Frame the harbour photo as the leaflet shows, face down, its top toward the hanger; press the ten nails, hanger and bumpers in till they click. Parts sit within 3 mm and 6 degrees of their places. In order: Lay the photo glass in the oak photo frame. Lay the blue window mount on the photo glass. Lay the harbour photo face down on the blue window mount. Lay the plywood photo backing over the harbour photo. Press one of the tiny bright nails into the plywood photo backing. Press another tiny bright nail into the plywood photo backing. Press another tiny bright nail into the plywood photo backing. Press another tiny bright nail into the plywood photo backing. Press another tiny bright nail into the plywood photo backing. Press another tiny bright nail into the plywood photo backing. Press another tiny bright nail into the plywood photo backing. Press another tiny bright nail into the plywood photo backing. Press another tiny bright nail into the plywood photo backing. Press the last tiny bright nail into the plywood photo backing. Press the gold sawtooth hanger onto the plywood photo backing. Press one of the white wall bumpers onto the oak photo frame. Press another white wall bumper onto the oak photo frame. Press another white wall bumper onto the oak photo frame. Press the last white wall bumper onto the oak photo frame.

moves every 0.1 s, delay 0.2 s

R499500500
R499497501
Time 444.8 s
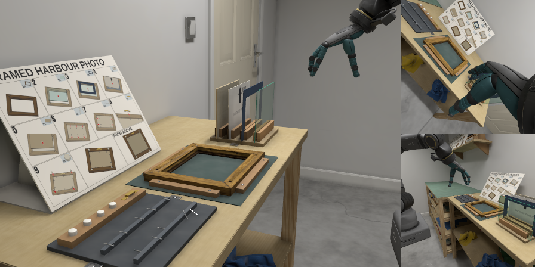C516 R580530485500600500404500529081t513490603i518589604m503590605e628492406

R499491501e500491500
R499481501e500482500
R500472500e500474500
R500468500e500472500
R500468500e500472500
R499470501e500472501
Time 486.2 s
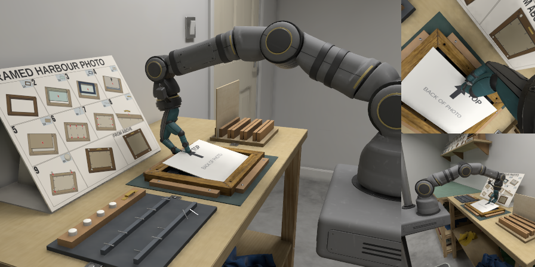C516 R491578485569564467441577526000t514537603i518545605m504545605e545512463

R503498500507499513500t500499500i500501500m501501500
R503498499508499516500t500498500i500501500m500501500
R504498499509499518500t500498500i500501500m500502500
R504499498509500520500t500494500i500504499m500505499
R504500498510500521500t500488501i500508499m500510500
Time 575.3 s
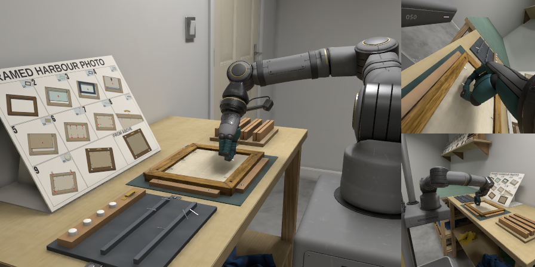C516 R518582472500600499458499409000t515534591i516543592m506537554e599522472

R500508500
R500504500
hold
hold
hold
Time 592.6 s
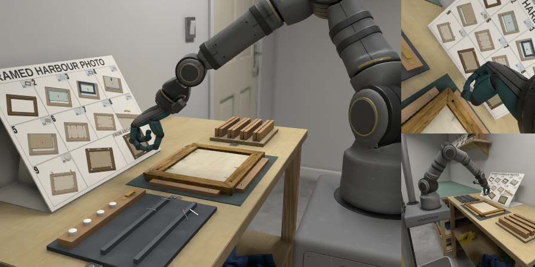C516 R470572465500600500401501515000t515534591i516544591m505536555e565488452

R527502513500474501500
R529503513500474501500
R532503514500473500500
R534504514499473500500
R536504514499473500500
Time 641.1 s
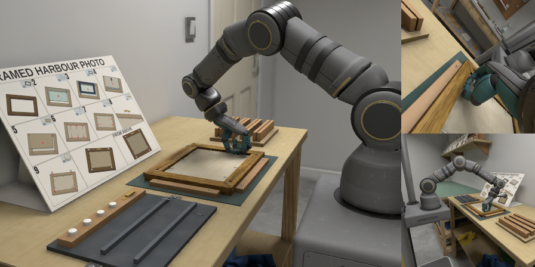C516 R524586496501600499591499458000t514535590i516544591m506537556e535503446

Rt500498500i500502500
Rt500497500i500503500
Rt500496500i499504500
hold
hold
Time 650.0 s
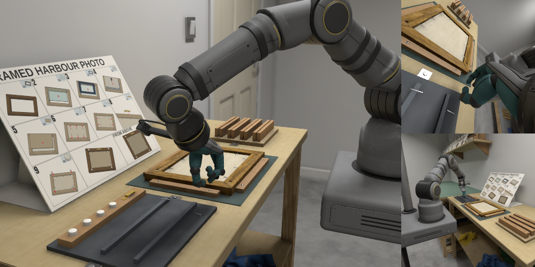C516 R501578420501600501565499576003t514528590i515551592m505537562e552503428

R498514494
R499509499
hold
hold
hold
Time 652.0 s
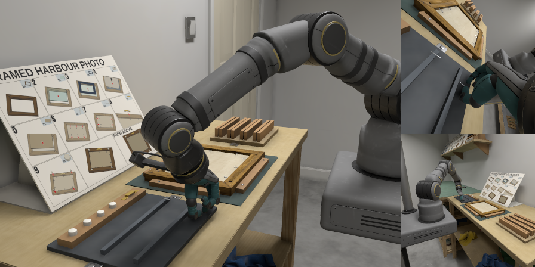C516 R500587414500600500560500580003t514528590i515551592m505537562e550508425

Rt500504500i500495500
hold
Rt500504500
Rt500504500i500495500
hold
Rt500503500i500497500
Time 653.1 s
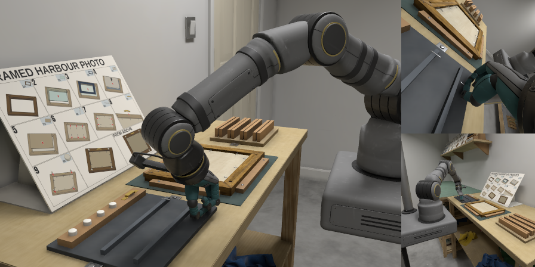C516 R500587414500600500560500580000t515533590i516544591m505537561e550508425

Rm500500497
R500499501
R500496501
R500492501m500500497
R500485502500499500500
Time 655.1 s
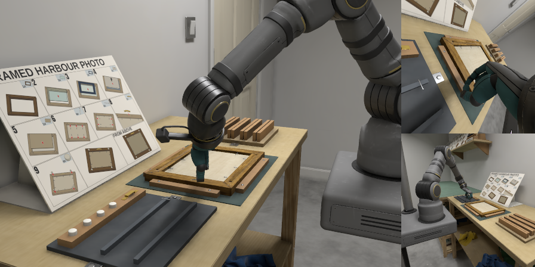C516 R499579439500600500497500600000t515533591i516544592m505537555e563487436

R500500522500475500500
R500500520500475500500
R501499518500475500500
R502499517500475500500
R503499516500475500500
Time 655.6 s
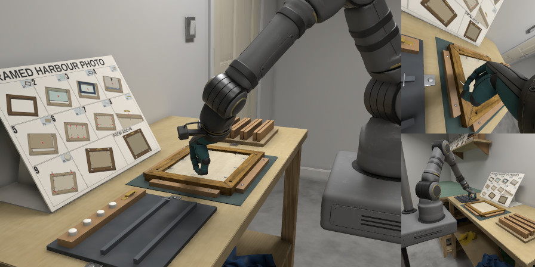C516 R499579448500600500463500593000t515533591i516544592m505537555e570482441

R503499515500475500500
R504500513500476500500
R506500512499476500500
R507500511499475500500
R508499511499475500500
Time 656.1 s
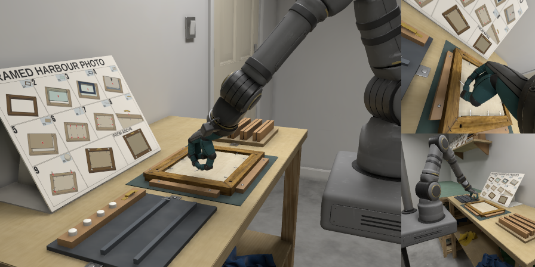C516 R500579453500600500434500575000t515533591i516544592m505537555e576478445

R509500509500476500500
R510501508500478501500
R509504507500481501500
R508507505500485500500
R505512503500490500500
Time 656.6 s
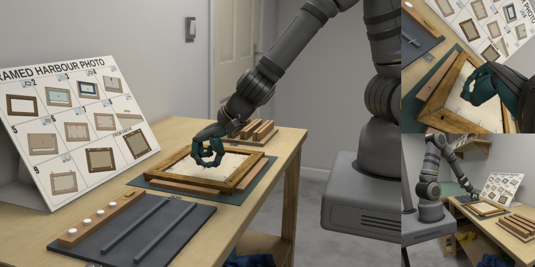C516 R504579457499600500413499550000t515533591i516544592m505537555e583476448

R503515502
R501514501
R501512501
hold
hold
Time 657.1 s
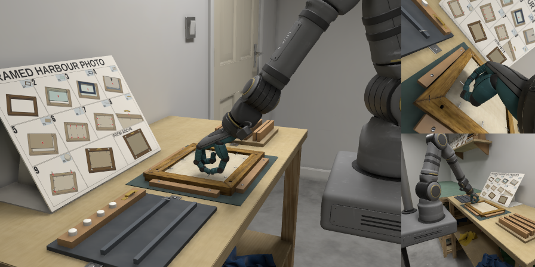C516 R505584457499600500409499542000t515533591i516544592m505537555e580477448

hold
hold
hold
R499500499500500499500
R498500497
R497500496
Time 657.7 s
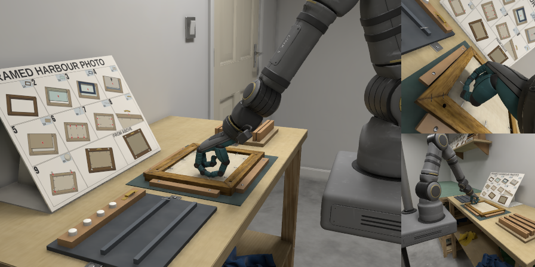C516 R505585457499600500409500542000t515533591i516544592m505537555e579477448

R497500496
R498500496
R498500496
R498501495
R498501495
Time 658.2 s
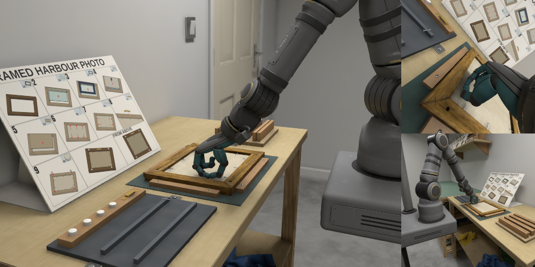C516 R505585455500600500409500542000t515533591i516544592m505537555e579477448

R497501494
R497500494
hold
hold
R499500497
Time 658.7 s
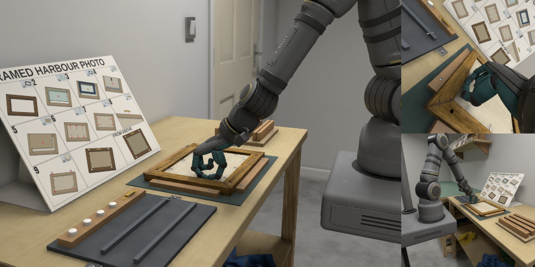C516 R504585453500600500409500542000t514533591i516544592m505537555e578477447

hold
hold
Ri500496497m500501499
hold
R500500500t501502499i501498499
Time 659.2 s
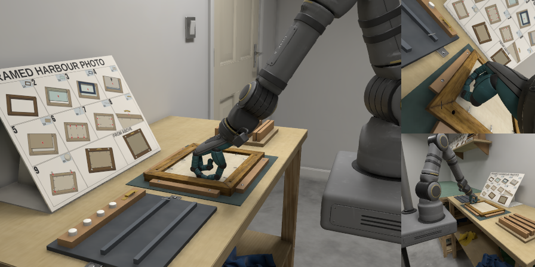C516 R503586453500600500409500542000t514533590i516543591m505537555e578478447

Rt500500501i501500500m500499501
R500500501t500499500i500501500m500499501
R501500502t500498500i500502500
R501497502t500499500i500501500
R501493502t500498500i500501500
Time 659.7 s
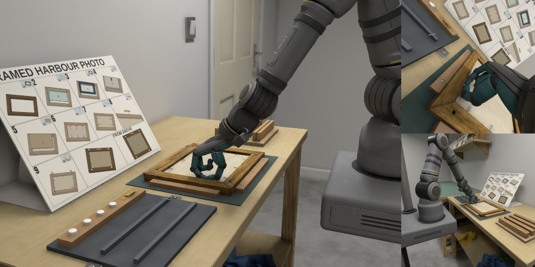C516 R504586453500600500409500542000t514533591i516544591m505537555e578478447

R498487502500502500500t500495500i499507500m500500502
R494482502500506500500m500500504
R488481502500514500500m500500505
R480483501500525500500m500500505
R475488498500537499500
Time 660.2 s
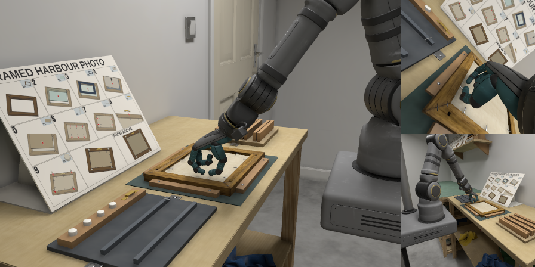C516 R502581453500600500412500547003t514528591i516551591m505536558e580477447

R471494495500548499500m500500502
R472497489500556499500t501500500
R476500483500560500500m500500501
R480500474500561500500
R484501465500561500500
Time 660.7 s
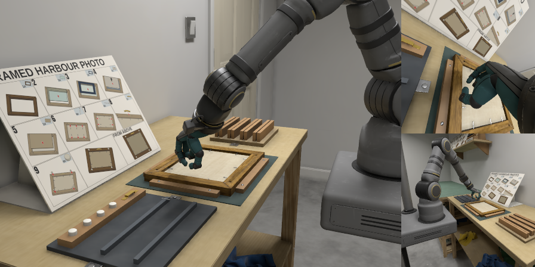C516 R491578451500600499458501591004t515527591i515552591m505536562e567484442

R486500458500560500500
R487500452500556500500
R489501454500548500500
R491503461500538500500
R494505472500526500500
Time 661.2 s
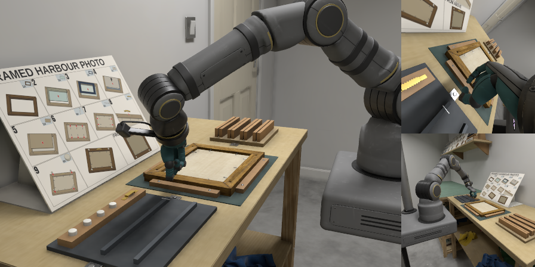C516 R485578435499600500536501593004t515527591i515552591m505536562e549505432

R496508484500515500500
R498509492499508500500
R499509497
hold
R500503501500500500500
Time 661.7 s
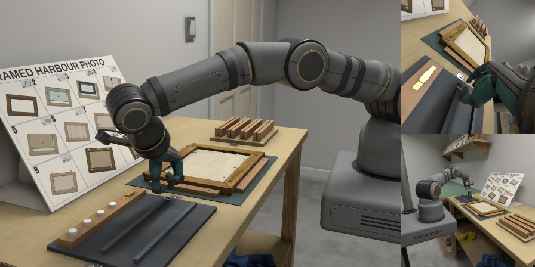C516 R483581427500600499558501581004t515527591i515552591m505536562e543519429

R500501501
hold
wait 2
R500500501
R500502501
R500505501
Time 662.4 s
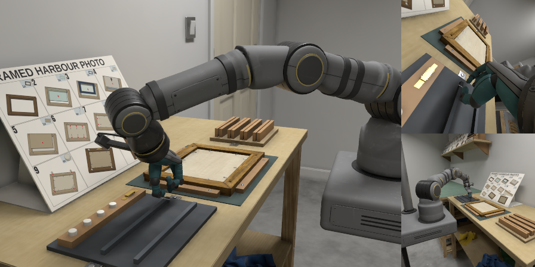C516 R483582427500600500558500581004t515527591i515552591m505536562e543520429

R501507501
R501507501
R501506501
hold
hold
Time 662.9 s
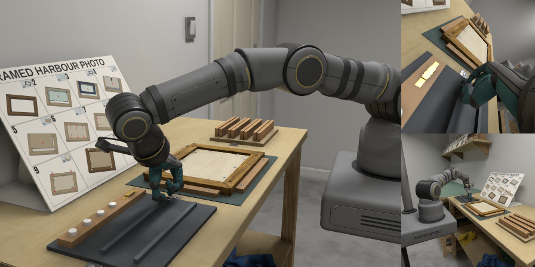C516 R483585427500600500558501581004t515527591i515552591m505536562e543521429

hold
Rt500505500i500495500
hold
hold
Rt500503500i501496501
Rt500503500i501496500
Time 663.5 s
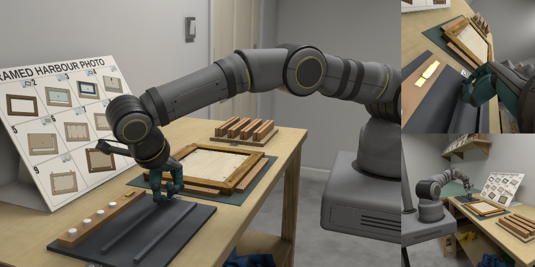C516 R483585427500600500558501581000t515531591i515548591m505536562e543521429

Rt500503500i501496500
Rt500504500i500497500
Rt500501499i500499499
Rt500503498i500496498m500500498
Rm500500497
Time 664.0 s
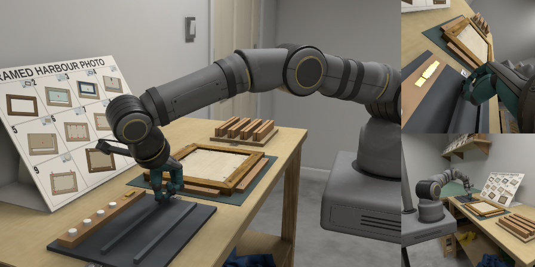C516 R483585427500600500558501581000t515534591i516544592m505536562e543521429

hold
Rm500500497
Rt501504497m500500497
hold
Rm500500497
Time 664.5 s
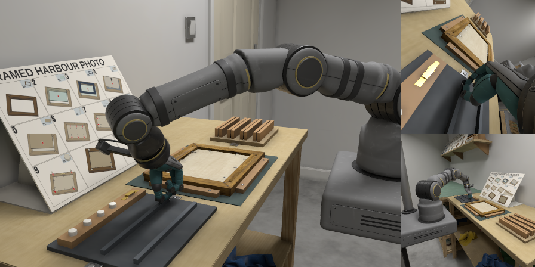C516 R483585427500600500558501581000t515533591i516543592m506536558e543521429

hold
hold
R500497501
R500493501m500501499
R500488501
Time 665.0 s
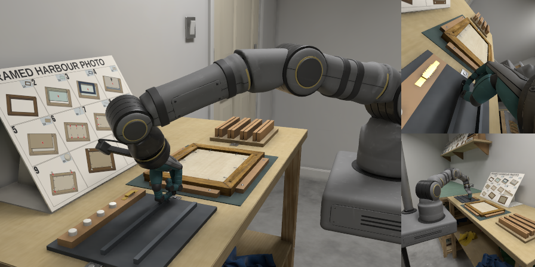C516 R483585427500600500558500581000t515533590i516543591m506537555e543521429

R500485503500499500500
R500485508500495500500
R500487514500491500500
R500491521500485500500
R500494527500481500500e510468512
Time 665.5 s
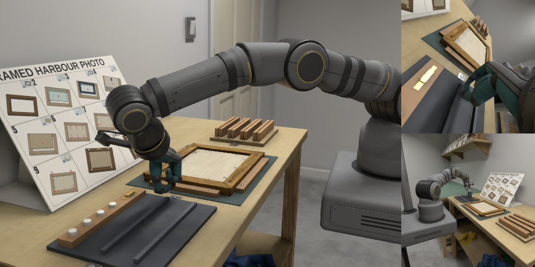C516 R483580429500600500555500584000t515533590i516543592m506538554e544517430

R500497531500477499500
R499498532500475499500
R499499530500474500500
R498499530500473500500
R498499528500473500500
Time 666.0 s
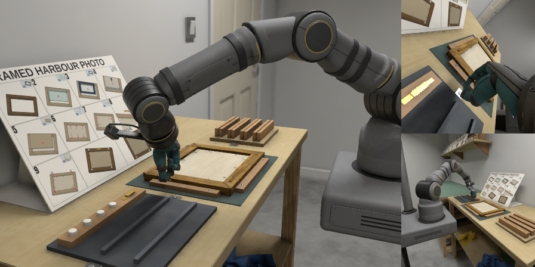C516 R483579440501600499527500596000t515533590i516543592m506538554e549504434

R498499527500473500500
R498499525500474500500
R498499523500474500500
R499499521500474500500
R499499519500474500500
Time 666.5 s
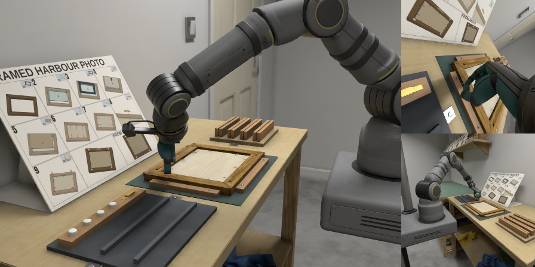C516 R482579450501600500490500600000t515533590i516543592m506538554e554495439

R500499518500474500500
R500500517500474500500
R501500515500474500500
R502500513500474500500
R504499511500474500500
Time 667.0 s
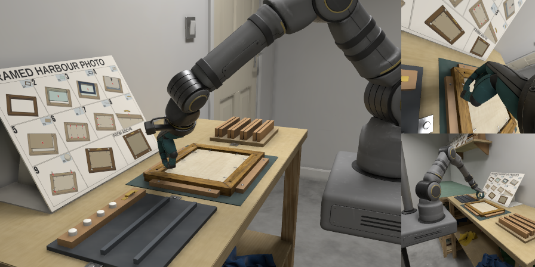C516 R482579457501600500455500589000t515533590i516543592m506538554e560489444

R505499511500474500500
R506499510500474500500
R507499509500474500500
R508500507500474500500
R509501506500475500500
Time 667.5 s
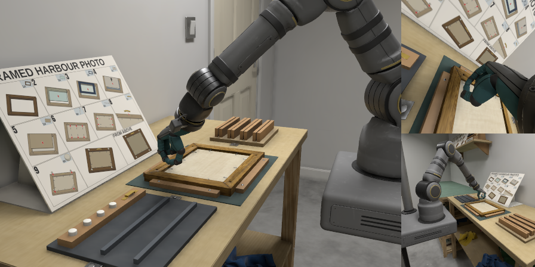C516 R483579461501600501426500568000t515533590i516543592m506538554e566484448

R508503505500479500500
R507507504500483500500
R505511503500489500500
R503514502
R502515501499497500500
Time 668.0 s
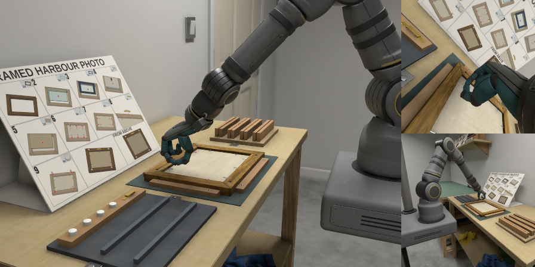C516 R486580463501600502410500544000t515533590i516543592m506538554e569482451

R501512501
R501508501t500504498i501496497
hold
R500501501
hold
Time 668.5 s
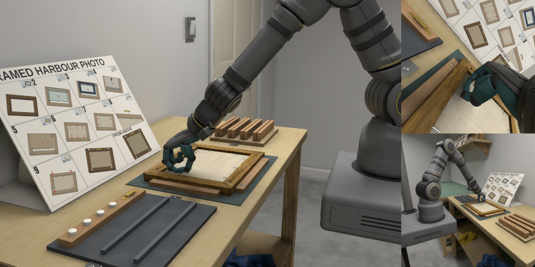C516 R487585463501600501409500542000t515533590i516543591m506538554e567483449

hold
hold
R499500499
R499500498501500500500
R499500497
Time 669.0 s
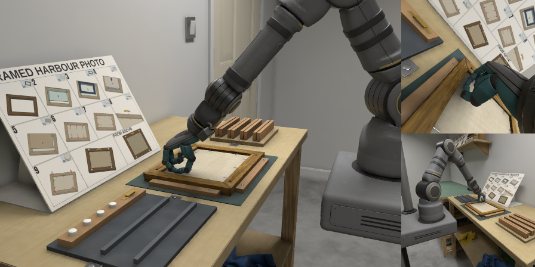C516 R487585463501600501409500542000t515533590i516543591m506538554e567483449

R499500496
R498500496
R499500496499500501500
R499500497
R500500498498500501500
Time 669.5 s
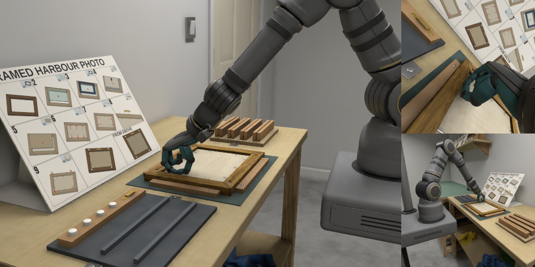C516 R486585461501600502409500542000t515533590i516543591m506538554e567483448

R500500498i500497499
hold
hold
Rt501503498i501498499m500500501
Rt501504498
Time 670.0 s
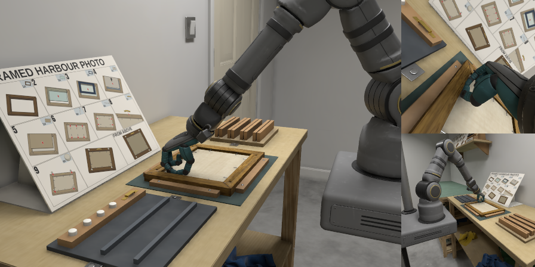C516 R486585460500600500409500542000t514533591i516543591m506537554e567483448

Ri501497499
Ri500497499
Rm500500499
Rt500502499i500499500
Rt501500500i501500500m500500501
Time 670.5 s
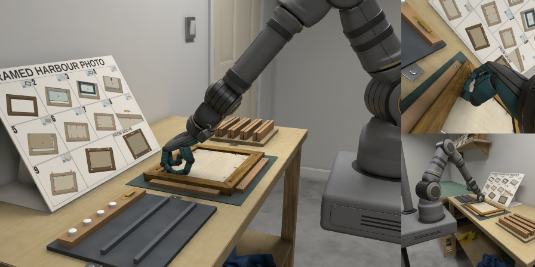C516 R486585460500600500409500542000t515533591i516543591m506537555e567483448

Rt500499500i500501500m500500501
Rt500498500i500502500
Rt500497500i500503500
Rt500497500i500503500
Rt500497500i500504500
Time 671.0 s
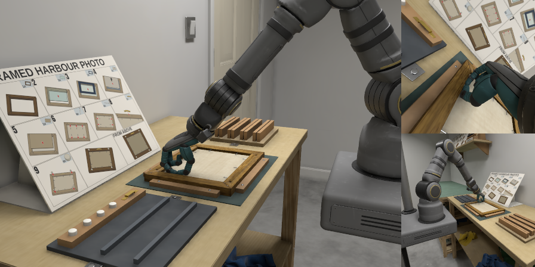C516 R486585460500600500409500542000t515532591i517544591m506537556e567483448

Ri500504500
hold
Ri500503501
R499500501
R500500503
R502500505i500502502
R503500507t500501500
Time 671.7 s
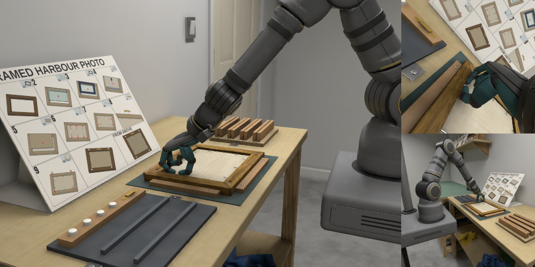C516 R486585460500600500409500542002t514529591i517548590m506537556e567483448

R504500508
R503499508i499500500m500499503
R503499508m500500504
R503500507i499500500m500500505
Rm500500504
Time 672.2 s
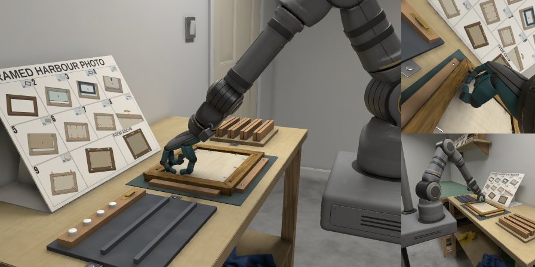C516 R487585463500600500409500542001t515529591i516550592m506537557e567483449

R501500502t500499500
Rt500501500i500499500
Rt500505500i500495500
hold
Ri500495500
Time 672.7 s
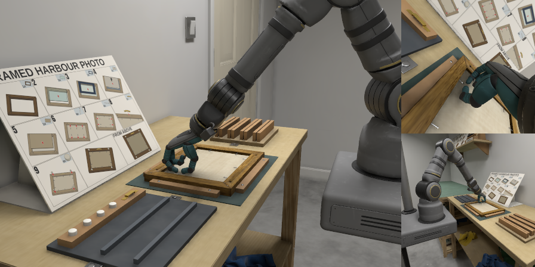C516 R488585464500600500409500542000t515531591i515548592m506537562e568483449

Rt500504500i500496500
R500500500t500501499i500498499
R499500497t501504497i501496497m500500499
R498500495t501502498i501497498m500500497
R497500494
R497499494t500502499m500500497
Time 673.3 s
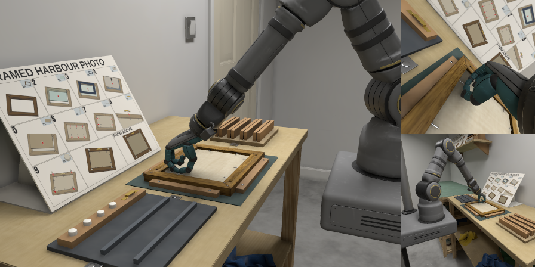C516 R488585463500600500409500542000t515535590i516544591m506537561e567483448

R496499492500499500500t500504498i500496498
R496500491t501506497i501494497m500500498
R500500500500500500500t501507496i501493496m500500497
hold
Rm500500498
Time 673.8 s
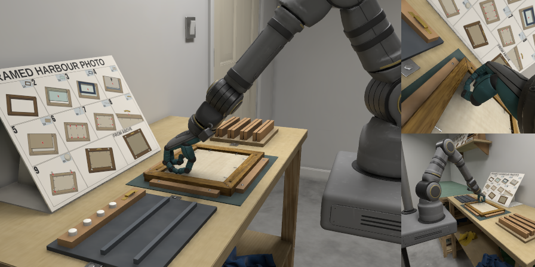C516 R487585463500600501409500542000t514535590i516544592m506537557e567483448

Rm500500498
hold
Rm500501498
R500500500499499500500t501506497
R500500501t501501499i501499499
R501498502t500500499i500500499
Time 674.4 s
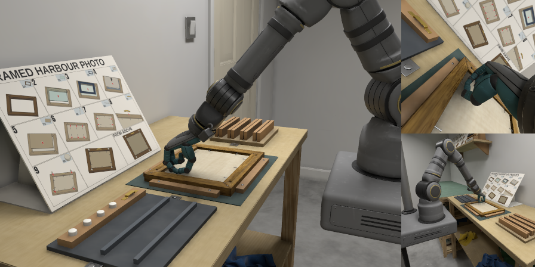C516 R487585463500600501409500542000t514535590i516543591m506537553e567483448

R501492502t500495501i499505500m500499503
R499485501500499500500t500488501i499513500m499500505
R494477499500495500500t500486500i498516500m499499508
R486474494500490500500t500487500
R474476488500481500500t500493500i499506500m500500504
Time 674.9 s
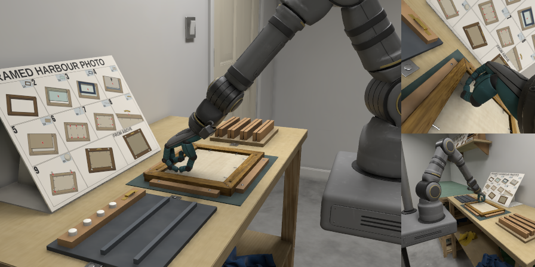C516 R487583463500600500409500541004t514528590i515551591m505537556e570482451

R463481480500472500500i500501500m500500502
R455487473500463500500
R452490467500456501500
R454492461499450502500
R460494458498446502500
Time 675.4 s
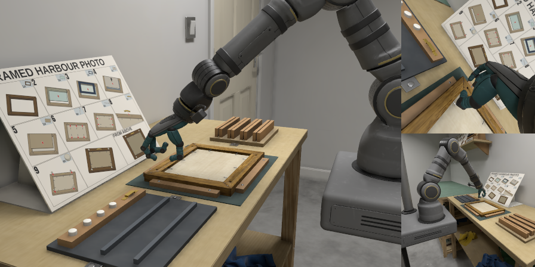C516 R475575456501600501400501509017t514519590i514560591m505537562e565486464

R471496456497442503500
R482500458497440502500
R494504462497441502500
R503510469497447502500
R507514478497459501500
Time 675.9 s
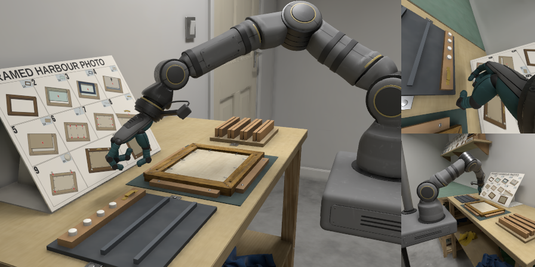C516 R462574439499600500422500438017t514519590i514560591m505537562e552511482

R507516486498472501500
R505514493
R503511497500493500500
hold
R501503500
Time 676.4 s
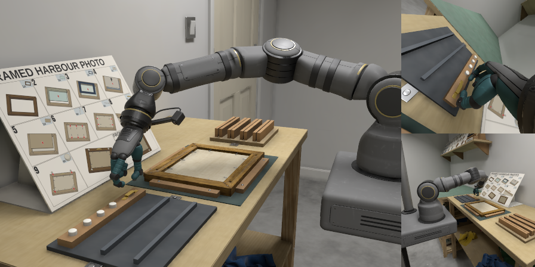C516 R463579431499600497458497409017t514519590i514560591m505537562e546523481

hold
hold
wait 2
R500503501
R500506501500501501500
R500508501
